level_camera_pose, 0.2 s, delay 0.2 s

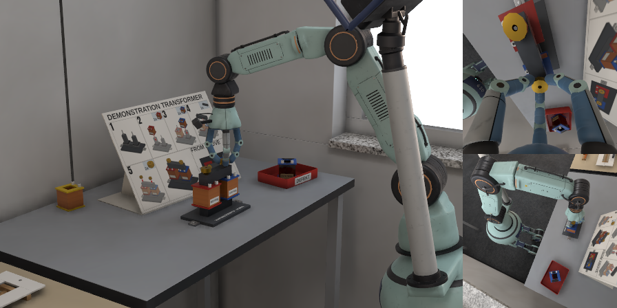R -21 571 1940, 1 100 0, -11 0 99, 21, tips 0 -18 146, 16 9 147, -17 10 147. Base. Camera 717, 0 28 96, 100 1 0
R495643735501600500489500599021t500500500i500500500m500500500 B500500500

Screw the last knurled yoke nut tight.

R495643735500600500575500566007t500508496i487495494m510493495
